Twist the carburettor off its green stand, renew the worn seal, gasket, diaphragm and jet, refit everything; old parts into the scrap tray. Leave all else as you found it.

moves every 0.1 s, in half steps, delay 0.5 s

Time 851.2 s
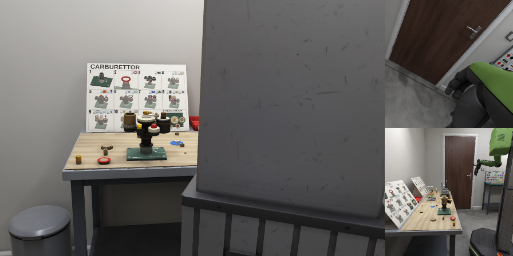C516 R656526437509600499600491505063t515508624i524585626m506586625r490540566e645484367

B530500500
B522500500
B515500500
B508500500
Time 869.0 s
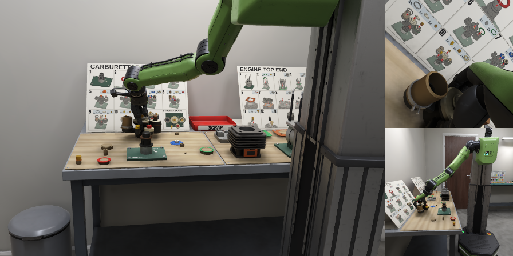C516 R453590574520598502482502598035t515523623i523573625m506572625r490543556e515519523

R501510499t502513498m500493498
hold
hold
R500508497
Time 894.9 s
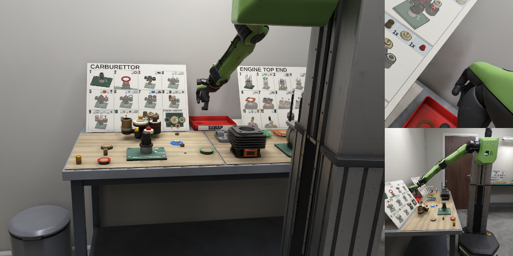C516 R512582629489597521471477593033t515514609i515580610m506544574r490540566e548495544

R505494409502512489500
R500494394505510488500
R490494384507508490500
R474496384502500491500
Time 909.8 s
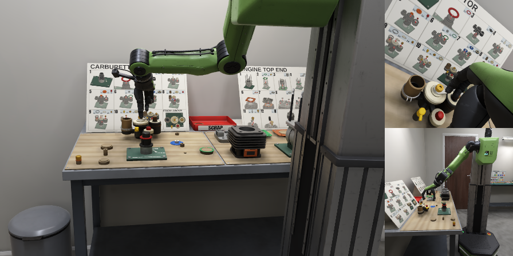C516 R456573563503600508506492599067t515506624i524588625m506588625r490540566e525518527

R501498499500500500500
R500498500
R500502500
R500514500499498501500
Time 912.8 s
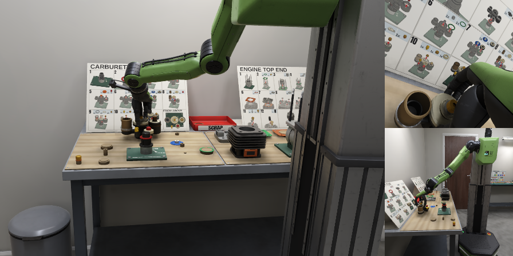C516 R453584574502600504512496599050t515515624i524579625m506580625r490540561e519518525

hold
Rr500501499
hold
hold
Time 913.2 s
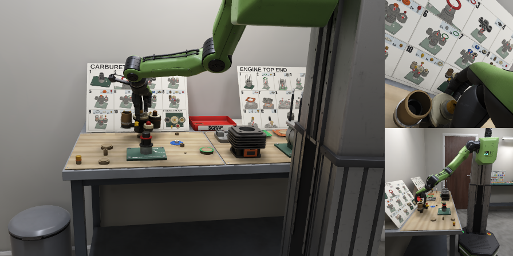C516 R453577574503600507512492599050t515515624i524579625m506580625r490540559e520517527

Rr500501499
hold
R502490489500498497500
R502476472500492494500
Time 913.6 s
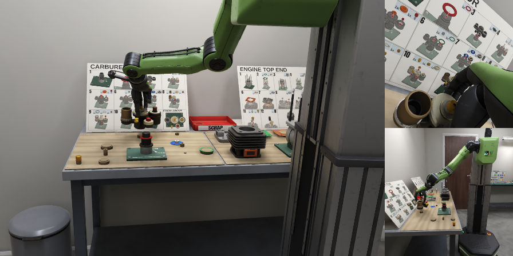C516 R453575574503600508512491599050t515515624i524579625m506580625r490542557e520516528

R505458453501488493500
R510444436502484491500
R513442424501478490500
R514448415498474490500
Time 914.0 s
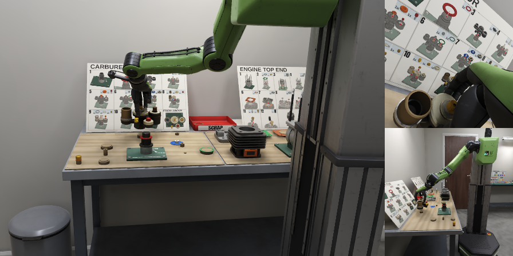C516 R453575574503600508512491599050t515515624i524579625m506580625r490543556e521517528

R518464407495468493500
R523480404494460497500
R527490403493456499500
R527496403490454499500
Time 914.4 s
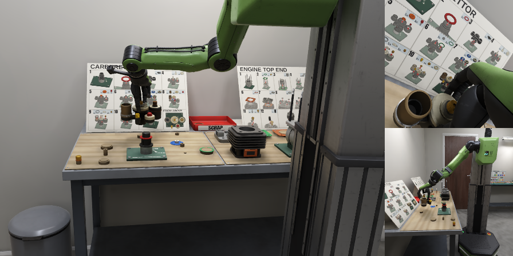C516 R455566563508599510501490599050t515515624i524579625m506580625r490543556e526516529

R523506413489458500500
R517518431489466500500
R510528457490478499500
R504532481492492500500
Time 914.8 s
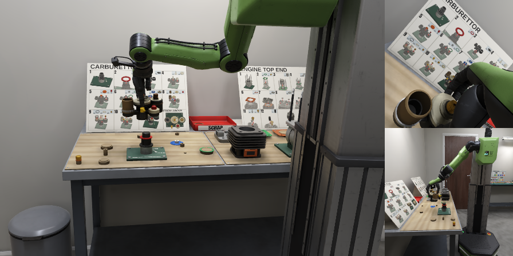C516 R459559543509599511474492596050t515515624i524579625m506580625r490543556e537517528

R500530494
R499524499496500499500
R500518500
R501518499497500500500
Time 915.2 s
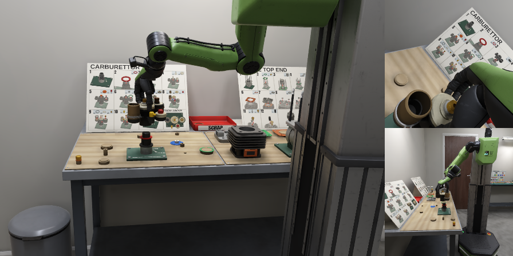C516 R464561527506600506448498586050t515515624i524579625m506580625r490543556e546519525

R500514497
hold
hold
R498502496497500506500t503536489i499482497m499483495
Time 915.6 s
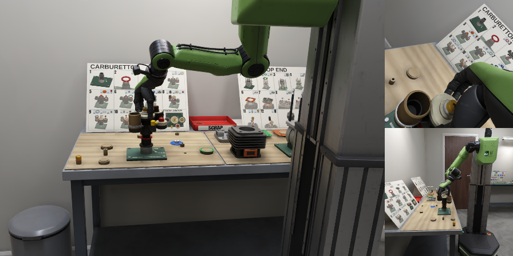C516 R464567526506600503447501585050t515515624i524579625m506580625r490543556e547520523

R501502496496500510500t503535490i499483497m500483496
R500502497498500509500t501512498i500494499m500494499
R498502496t500499500i500501500m500501500
Rt500498500i500502500m500502500
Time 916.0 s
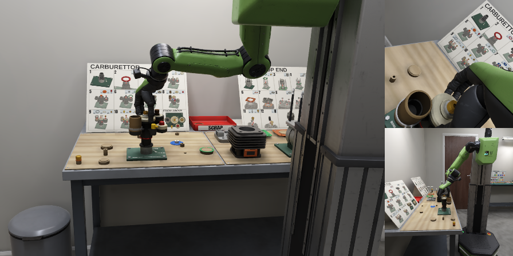C516 R464569526506600502447502585050t515515624i524579625m506580625r490543556e547520523

Rt500496500i500503500m500503500
Rt501496500i500503500m500503500
Rt501491500i500509500m500509500r500498504
R501500501t500494500i500506500m500506500r500499505
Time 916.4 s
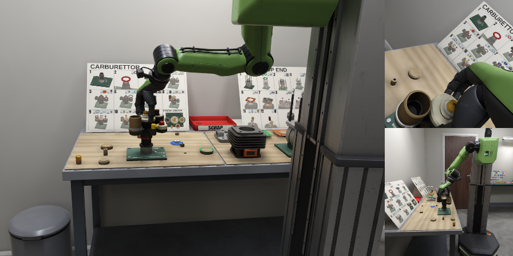C516 R464569526500600501447500585051t515514624i524580625m506580625r490543556e550518525

Ri500503500m500502500r500499506
Ri500499500r500499506
R501496499
R501474499504500501500r500499503
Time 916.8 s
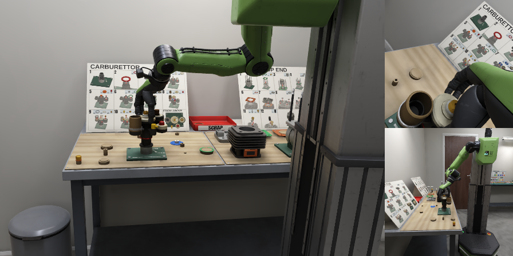C516 R464569526500600500447500585059t515510624i524584625m506585625r490543556e550519524

R503454503509498502500t500503500i500496500m500496500
R519458523514486505500t500508500m500497500
R536470547519476506500t500503500i500498500r500500501
R537482548512472505500t500514499i499493500m500493499r500500499
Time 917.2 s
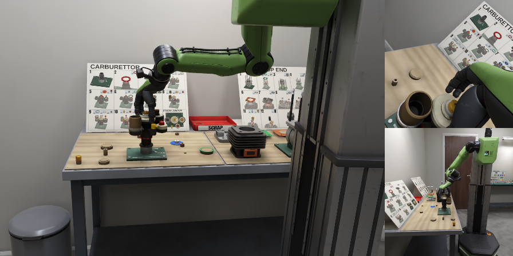C516 R464569526500600500447500585067t515506624i524588625m506589625r490541564e550518525

R531492540506476503500t500499500i500499500m500498500r500500501
R517498523501484499500t500497500
Rr500500501
hold
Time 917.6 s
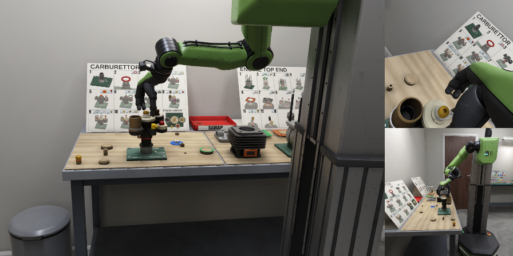C516 R467561530497600508441492580060t515510624i524585625m506586625r490540566e553504538

hold
R504498501
R501500501
R497506500499498499500
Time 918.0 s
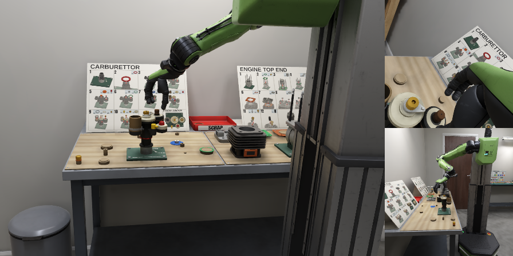C516 R472560537495599512430488570057t515511624i524583625m506583625r490540566e548481551

R499526501496494499500
R500544506494492497500
R500558506491492498500
R501558501492496500500
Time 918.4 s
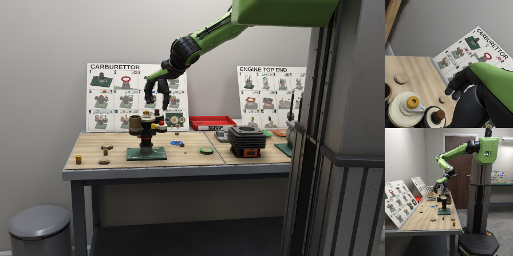C516 R473559537495599512430488570059t515510624i524584625m506584625r490540566e548480551

R507544493493514499500
R514526485494532497500
R516510480496544496500
R516500477494548495500
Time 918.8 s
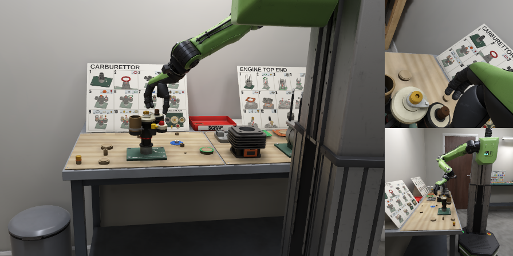C516 R472566538496600508427491567059t515510624i524584625m506584625r490540566e554489546

R513498477494544497500
R509500478494540497500
R508500480494536497500
R506498479494536497500m501499500
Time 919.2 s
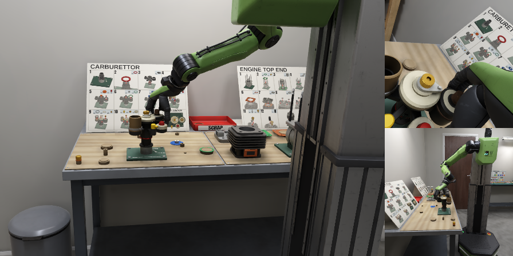C516 R475575536498600503437496578059t515510624i524584625m506584625r490540566e558504536

R505500477494536497500i499497500m501498500
R503500476493536499500t501499500i499495500m501496500
R500500473493538499500
R499500475493536499500i499493501m500493500
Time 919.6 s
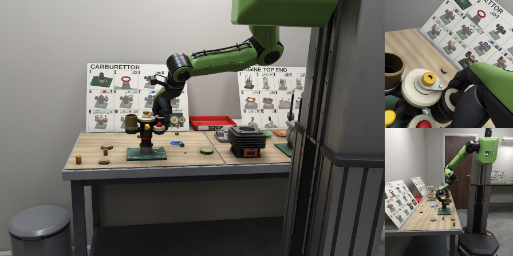C516 R477575531501600499466502594061t515510624i524586625m506586625r490540566e557514527

R499500483496520499500i499491501m500492500
R498502493500500500500i498489500m500490499
R499500504501480501500t502499501i498487500m500488499
R499494513504466501500t503499501i498487500m500488499
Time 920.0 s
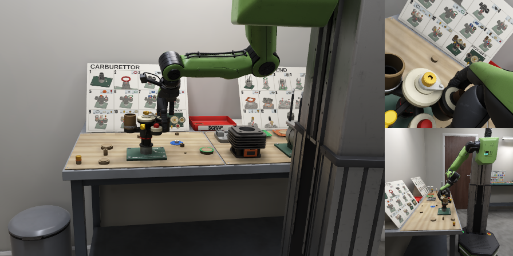C516 R478575527500600494493506600064t514510624i524589625m506589625r490540566e552522520

R498480514509464502500t501500500m501490499
R496462510510472501500i499493499
R499440504513486501500
R503430500513494501500t499504500i500498500
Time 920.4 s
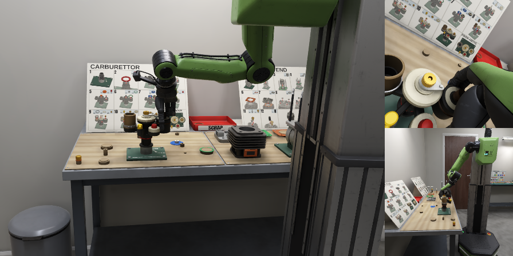C516 R478575525500600493502507600064t514509624i524588625m506589625r490540566e551522520

R503442497510486501500t499512500i501502501m500502501
R500464497507482501500t499512500
R501482499504488501500t500508499i500495499m499495499r500500499
Rt501500500i500498500m499499500
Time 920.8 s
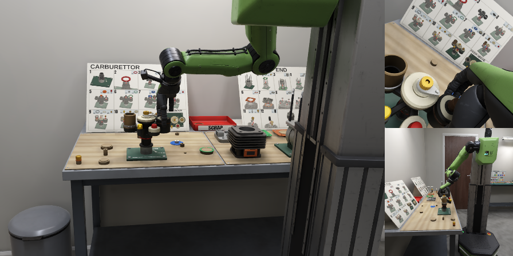C516 R478569528501600499480501598054t516509624i523577625m507578625r490540566e554515527

R499500499t500502500i500495500m500495500
Rt500501500i500499500m500498500
Rt502526493i499487497m500488496r500500499
Rt500501500i500499500m500499500r500500501
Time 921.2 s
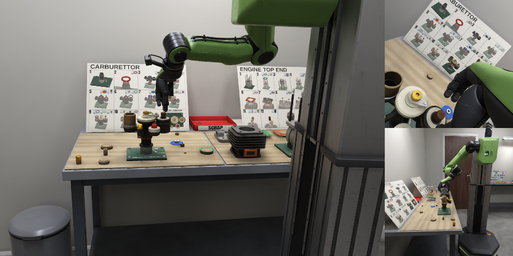C516 R478558528499600506471494595044t515520624i523578626m507579625r490540566e554509533

Rt501517495i500490498m500491498r500500499
Rt499488503i501504501m500503502r500500501
hold
Rm500505502
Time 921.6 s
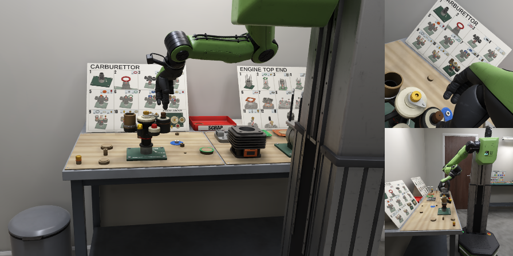C516 R478558528499600506470494595036t515522624i523573625m506573625r490540565e554509533

hold
hold
R499520501497500500500t500503500i500497500m500496500
R500538503494500497500t501510498m500496499r500500499
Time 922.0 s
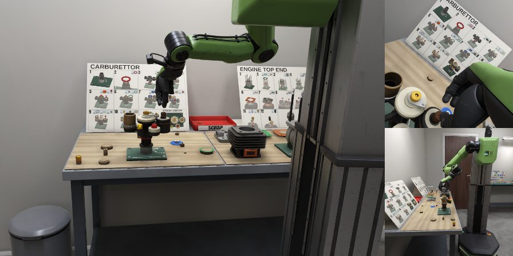C516 R478558528499600506470494595022t516531623i523567624m506568624r490540566e554509533

R501542501494500497500t500503500i500498500m500497500r499500500
R500534500494500500500t500508499i500497500m500497499r500500499
R500520500t501516495i499492498m500492497r500500497
Rt500497500i500500501m500500501r501500500
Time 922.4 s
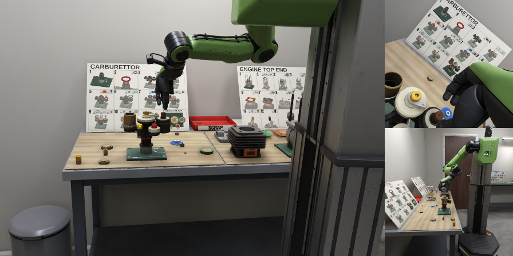C516 R478559528499600505470495595032t515523625i524570625m506571625r490540566e554510532

Ri500502501r500500501
Rt499493502i501500501m500500502r500500502
Rt500497501i500495500m500495500
Ri500495500
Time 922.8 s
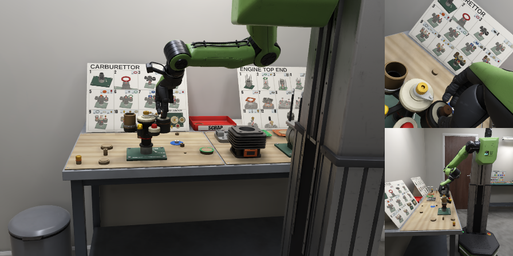C516 R478566528500600501470499595020t515531624i524567625m506566624r490540565e556512530

Ri500495500m500495500
Ri500494500m500495500
R500500500i500494500m500499500
Rt500503499i499498499m500498499
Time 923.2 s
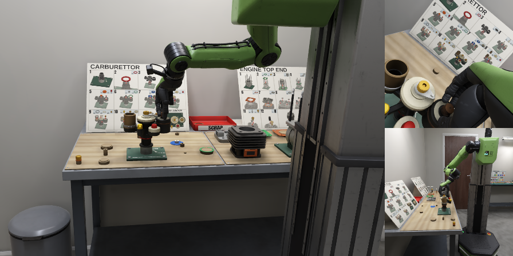C516 R478567529500600501470499595023t515527624i524565625m506565626r490540566e556512530

Rt501514497i498494497m500494497r500500498
Rt502525492i498489495m499488494r500500497
Rt503530487i497485493m499485492r500500497
R501498499t503527488r500500497
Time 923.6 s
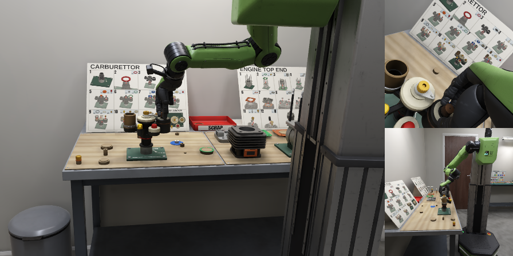C516 R478567529500600501470499595018t515527624i524559626m506560626r490540566e556512530

R501494499t503527488i497485494m499484492r500500497
R501488499503500500500r500500497
R501482499r500500497
R501480499503500500500r500501497
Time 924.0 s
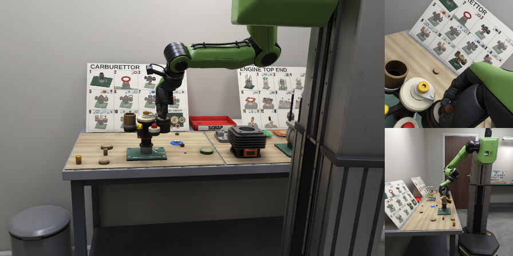C516 R478567529500600501470499595008t516534623i524556625m506558625r490540563e556512530

R499478499504500501500
R499476499
R499484499503500500500t502526488i497484493m501486493r500501498
hold
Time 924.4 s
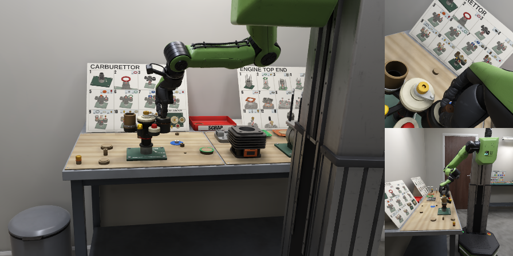C516 R478565529500600502470498595006t516535623i524556625m504556624r490540560e555511531

hold
hold
hold
R523498510503510503500t500520492i495490496m500488494r500501500
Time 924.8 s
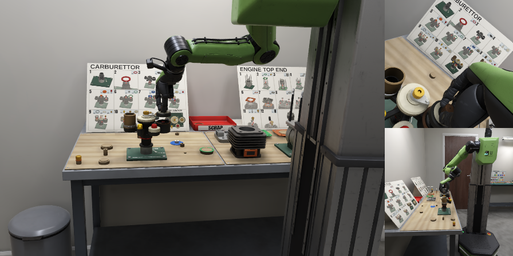C516 R478560529499600505470495595006t516535623i524556625m504556624r490541557e554510532

R548498525506520505500t499515494i495492496m500490495
R567504537509530505500t499512496i496493497m500492496
R578514542510536504500t499510497i498493498m500493497
R571538541504518501500t500509497i499494498m500494497
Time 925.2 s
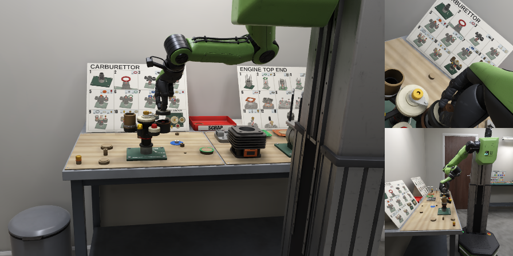C516 R478560529500600505470495595005t516535623i526554624m506557625r490542556e554510532

R557562539496494499500t500509497i499495498
R541580532487480496500t500508497i498496498m500495497
R528588523483480495500t500507498
R518582513487504496500m501495498
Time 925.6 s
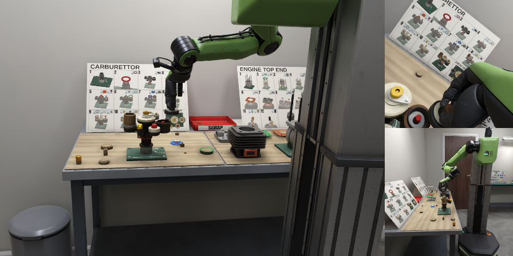C516 R489561535497599510487490599007t515534623i524555625m506557625r490543556e560499539

R507570504494530500500i499497499
R501560499497540500500m500496498
R499550499499540499500m500496498
R499538501499530499500t500507498
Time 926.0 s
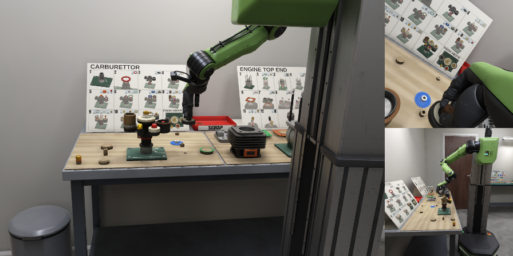C516 R501575543499600505482495598008t515533623i524555625m505557625r490543556e565491541

R499524501500520500500
R500510500500510500500
hold
hold
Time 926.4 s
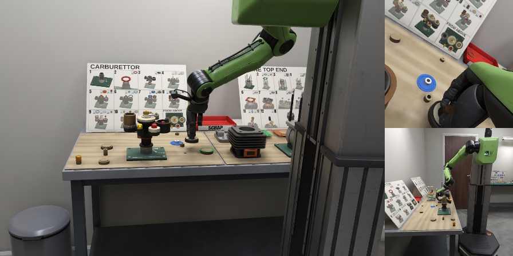C516 R502591544500600500503500600009t515532623i523556625m506557625r490543556e566509528

hold
Rt500504499i500498499m500498499
Rt500501500i500500501m500499500
Rt500499500i500502500m500502500
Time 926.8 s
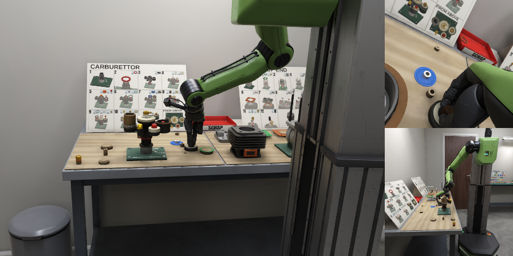C516 R502595544500600499516501599009t515532623i523556625m506557625r490543556e564513525

Rt500497500i500503500m500503500
Rt500496500i500504500m500504500
Rt500495500i500509500m500508500r500499502
Rt500497500r500499505
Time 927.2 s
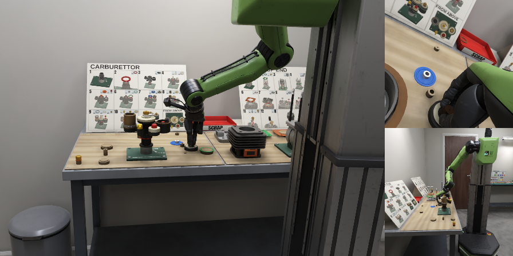C516 R502595544500600499516501599010t515532623i524556625m506557625r490543556e564513525

Rt500499500r500499505
Rr500499506
Ri500501500r500499505
R500492500r500499504
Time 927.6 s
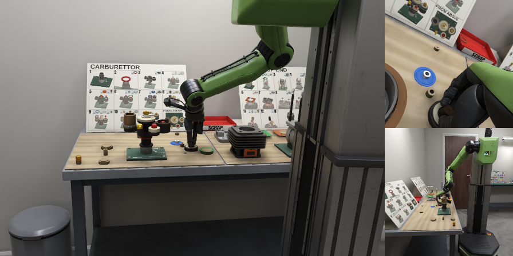C516 R502595544500600499516501599017t515528624i524560625m506561625r490543556e564513525

R501476499504500501500
R501458499507500501500
R500444497510500501500r500500501
R500446497510500501500
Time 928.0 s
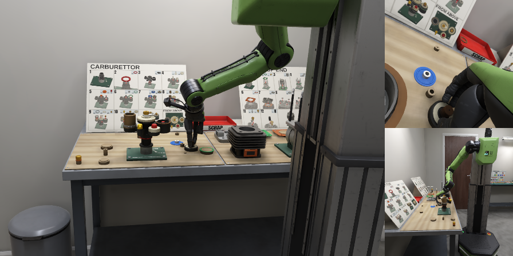C516 R502595544500600499516501599026t515526624i524567625m506567625r490541563e564513525

R499456499508500500500
R500474500506500500500
R500488500
hold
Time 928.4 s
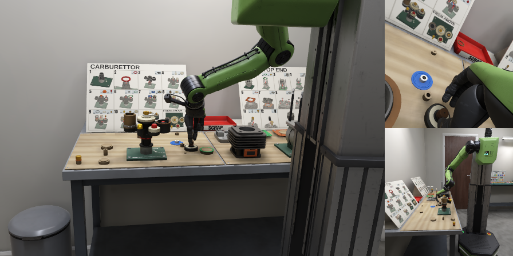C516 R502589544499600503516497599026t515526624i524567625m506567625r490540565e565508529

hold
hold
Rt500499501i500502501
Rt500491502i499512502m499493496
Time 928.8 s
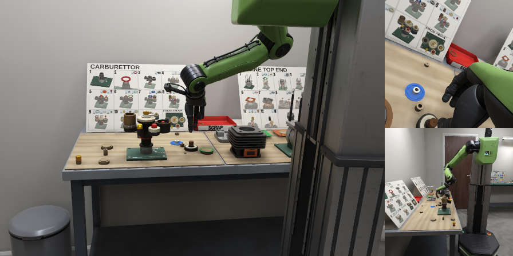C516 R502580544499600508516492598026t515526624i524567625m506567625r490540566e565505532

Rt500478502i496525502m499482478
Rt500468500i495532499m500477460
Rt500471497i494525496m499486459
Rm500497476
Ri496505498m501498492
Rm501500496
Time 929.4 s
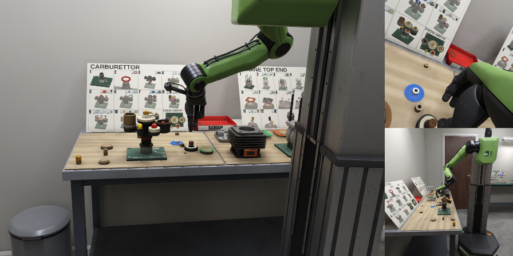C516 R502580544499600508516492598033t515521625i523575627m506562622r490540566e565505532

hold
hold
R496482496501486496500t500511502i500494502
R491462495501468493500t500516501i500489502
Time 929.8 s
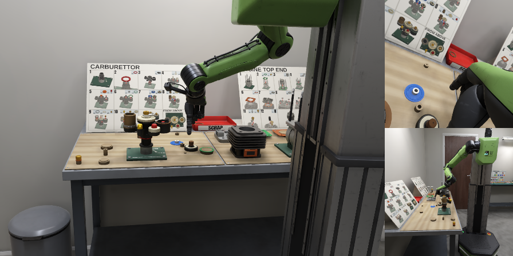C516 R502580544499600508516492598069t515489623i517601625m505544578r490540566e565505532

R487452493502458491500t500515498i500488501
R486450492502456491500t500511493i500489497
R483454489504454490500t500506493i500490491
R477462484502456491500i500494493
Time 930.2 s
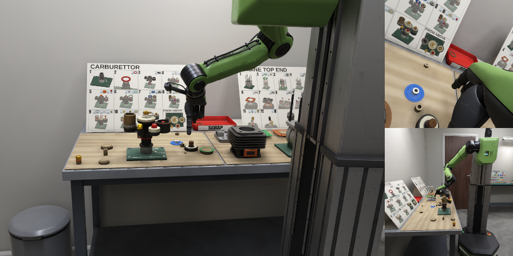C516 R502580544499600508515492599071t515488623i515605624m506544575r490540566e565504533

R464470475498464496500t500502497i500498496
R451476468496474502500t500505497i500498501m500500499r500500499
R438488461492482506500t500501497i500499497r500499500
R432500456489484506500t500502499i500497499r500500499
